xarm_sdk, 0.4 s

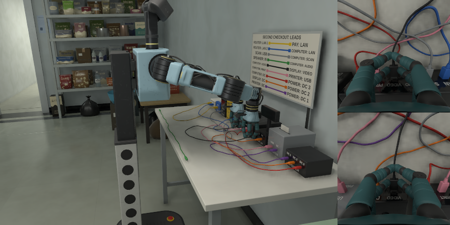R 518 -130 45, -5 0 -100, 0 100 0, 0, tips 19 -2 130, 19 7 132, -19 16 130, -19 -15 130. L 521 37 43, -5 0 -100, 4 100 0, 0, tips 18 0 130, 19 -8 132, -19 -15 130, -19 15 130. Base. Camera -108 -1302 560, 17 94 -29, 98 -19 -3
right.set_servo_cartesian([518.4, -129.8, 44.9, 179.9, -2.9, -179.8])
right.set_gripper_position(0)
right.move_thumb(19.2, -2.1, 130.3)
right.move_index(18.6, 6.7, 131.5)
right.move_middle(-18.6, 15.5, 130.3)
right.move_ring(-18.6, -14.5, 130.3)
left.set_servo_cartesian([521.2, 36.9, 43.4, -179.9, -2.6, 177.7])
left.set_gripper_position(0)
left.move_thumb(18.3, 0.4, 130.1)
left.move_index(18.6, -8.3, 131.6)
left.move_middle(-18.6, -14.7, 129.6)
left.move_ring(-18.6, 15.4, 129.6)
base.move(0.0, 0.0, 0.0)

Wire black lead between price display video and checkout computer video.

right.set_servo_cartesian([523.7, -130.0, 44.4, 179.7, -2.5, -179.4])
right.move_thumb(19.0, 27.4, 107.8)
right.move_index(18.6, -36.4, 92.6)
right.move_middle(-18.6, -27.8, 97.9)
right.move_ring(-18.6, 27.8, 97.7)
left.set_servo_cartesian([526.6, 36.5, 42.9, -179.9, -2.4, 177.7])
left.move_thumb(18.4, -28.6, 106.8)
left.move_index(18.6, 36.5, 92.6)
left.move_middle(-18.6, 26.1, 99.2)
left.move_ring(-18.6, -25.5, 100.6)
